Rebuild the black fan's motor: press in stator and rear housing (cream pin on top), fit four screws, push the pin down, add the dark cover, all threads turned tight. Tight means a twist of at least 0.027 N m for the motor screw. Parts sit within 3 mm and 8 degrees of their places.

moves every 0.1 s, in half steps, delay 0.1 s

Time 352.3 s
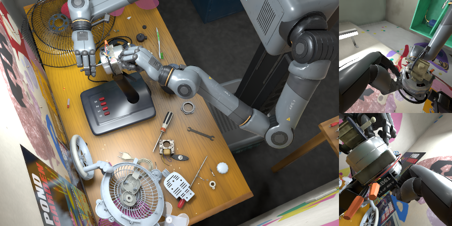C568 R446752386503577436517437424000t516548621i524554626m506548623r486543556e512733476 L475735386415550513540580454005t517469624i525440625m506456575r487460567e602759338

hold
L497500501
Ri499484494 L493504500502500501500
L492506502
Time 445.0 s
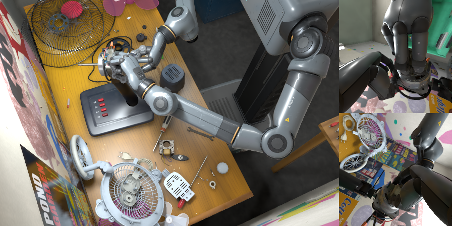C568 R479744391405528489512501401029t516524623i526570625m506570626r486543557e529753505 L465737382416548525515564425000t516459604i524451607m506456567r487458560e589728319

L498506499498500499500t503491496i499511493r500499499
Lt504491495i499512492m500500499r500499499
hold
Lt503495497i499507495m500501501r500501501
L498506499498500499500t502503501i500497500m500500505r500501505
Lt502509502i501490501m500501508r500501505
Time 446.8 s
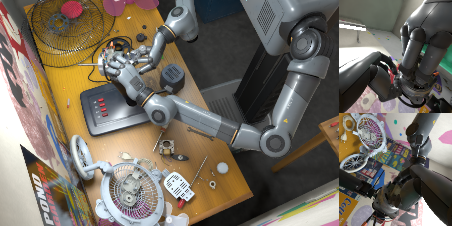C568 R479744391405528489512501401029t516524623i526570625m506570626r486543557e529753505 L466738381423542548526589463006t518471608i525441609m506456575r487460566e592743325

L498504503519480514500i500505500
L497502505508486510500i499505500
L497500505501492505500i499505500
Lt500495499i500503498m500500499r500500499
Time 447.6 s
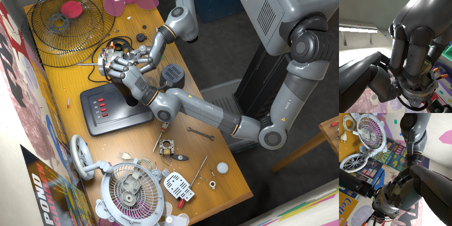C568 R479744391405528489512501401029t516524623i526570625m506570626r486543557e529753505 L466738381414531541522594475002t517469607i525447609m506456572r487460565e595754334

L496496507458506500500t501492498i500507497m500500498r500499498
L496496507457506502500
L496496507457506502500t500490497i499508496m500500498r500500498
L496496507457506502500
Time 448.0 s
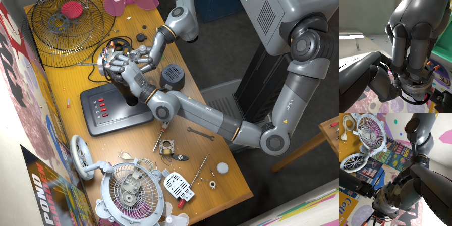C568 R479744391405528489512501401029t516524623i526570625m506570626r486543557e529753505 L466738381416541534519583447002t518470608i524447609m506456570r487459562e592741324

L496498507457508502500t500488495i499508495
L496500507460506501500i499508495m500500499r500499499
L497500505474504501500t501491497i499508495
L496502502
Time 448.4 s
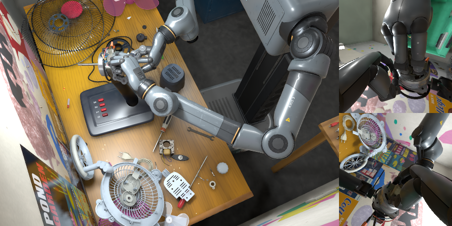C568 R479744391405528489512501401029t516524623i526570625m506570626r486543557e529753505 L465737382416548525515565425000t518466607i524449608m506456569r487459561e589728318

Lt501490496i499509494m500500499r500500499
hold
Lt501491496i500508495m500500499
L498502503498500499500t500497499i500503499
Lt500501500i500499500m500500501r500500501
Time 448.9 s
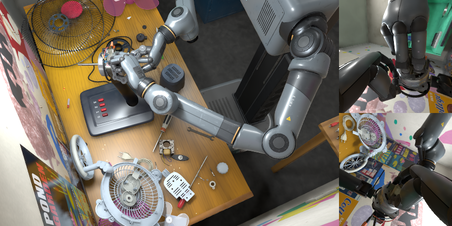C568 R479744391405528489512501401029t516524623i526570625m506570626r486543557e529753505 L466737382416549525515563424000t518466607i524448608m506456567r487458560e589727318

Lt500502500
L499502502503500499500t500503500i500497500
L498502499527500491500t500504500i500497500
L499502497553500483500t500505501i501495501
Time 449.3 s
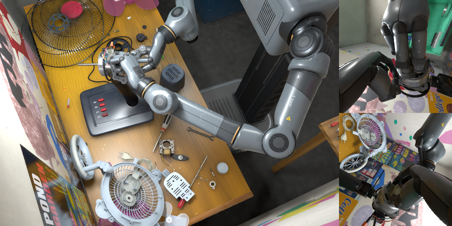C568 R479744391405528489512501401029t516524623i526570625m506570626r486543557e529753505 L465737382417549526516565426000t518467606i524447608m506456568r487458561e589729318

L499502495565500481500
L499502495561502484500t500503501i500496501
L499502497538502491500
L500500500514500497500t500499500
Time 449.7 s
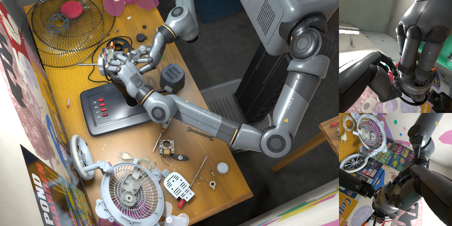C568 R479744391405528489512501401029t516524623i526570625m506570626r486543557e529753505 L466738381424545547526587459006t518471607i525443608m506456568r487458561e591738323

Lt500497500
Lt500496500i500500501
L500498504502498501500t499498501i500501501m500500507r500501506
L500500504514490508500t499495500i499504500
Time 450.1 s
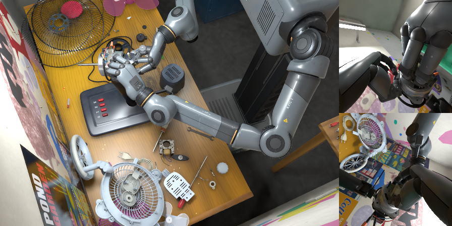C568 R479744391405528489512501401029t516524623i526570625m506570626r486543557e529753505 L466738381424544548527588462004t518469607i525442609m506456569r487459561e591739323

L500504504526480516500i500505500
L499504506519480514500t500495500i500505500
L497500505505486510500i499504500
Lt500497501i500499500
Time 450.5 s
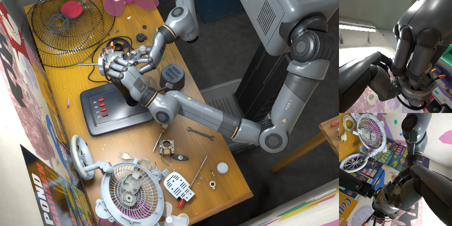C568 R479744391405528489512501401029t516524623i526570625m506570626r486543557e529753505 L466738381416532543523594476000t517466607i524447609m506456575r487459567e595754334

L495500504t500496501
Li500499499
R502500504 L494498506497500501500t500496501
L496498507483502501500t501499499i500503498m500500499
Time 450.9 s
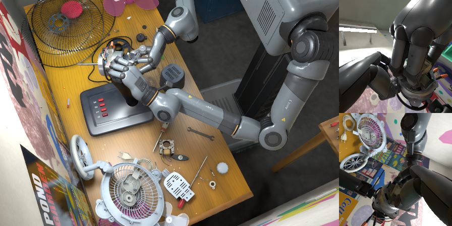C568 R479744391405528489512501401029t516524623i526570625m506570626r486543557e529753505 L466738381414531542522595476000t517463607i525445609m506456575r487459567e595755335

L495496509467504501500t501493496i499509495m500500497r500500498
L495496509460506501500t502487493i499514491r500500497
L498498508457508502500t503485492i499515490m500500497r500500497
L498498508457508502500m500500497r500500497
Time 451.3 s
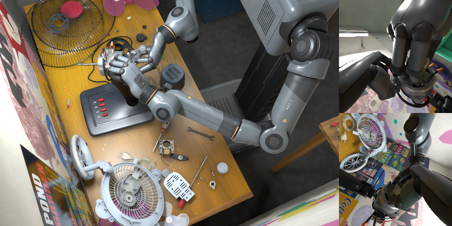C568 R479744391405528489512501401029t516524623i526570625m506570626r486543557e529753505 L465737381415538537520587454000t516459605i524449607m506456572r487459564e592744326

R502498504 L499502506458506500500t504489495i499513492m500500497r500500497
L499502506458506500500m500500497r500500497
L500502504460506501500m500500497r500500497
L499504502474504501500t504488494i499513491m500500497
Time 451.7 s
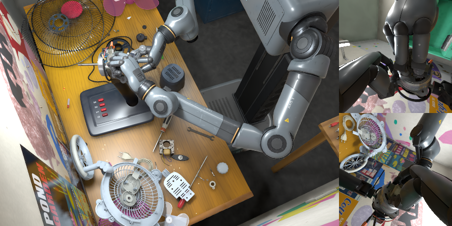C568 R479744391405528489512501401029t516524623i526570625m506570626r486543557e529753505 L465737382416547528516569429000t516457605i524450607m506456569r487459561e589729319

Li499514491m500500497r500499497
Lm500500497
L498506499498498499500t505488494
Li499514490m500499498r500499499
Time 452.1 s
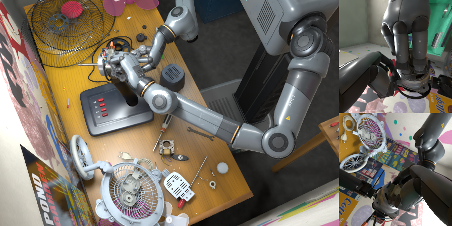C568 R479744391405528488512501401029t516524623i526570625m506570626r486543557e529753505 L465737382416549525514564424000t515456605i524451607m506456565r487458557e588727318

hold
hold
L499506497498500499500t504494497i499508494m500501503r500500502
Lt503505501i500497499m500502507r500502506
L499506497497500501500t503512502i501490501m500500507r500502508
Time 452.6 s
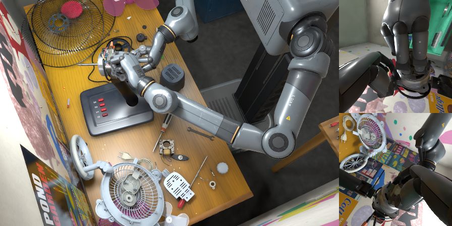C568 R479744391405528488512501401029t516524623i526570625m506570626r486543557e529753505 L465737382416549524515563424000t514455605i524451608m506456565r487458558e589727318

L500504500503500499500t503512503i501490502m500500506r500501506
L500502500527500491500m500500506r500500504
L499502497553500483500t500506502i500495501m500500504
L499504495565500481500t500506502i500498500
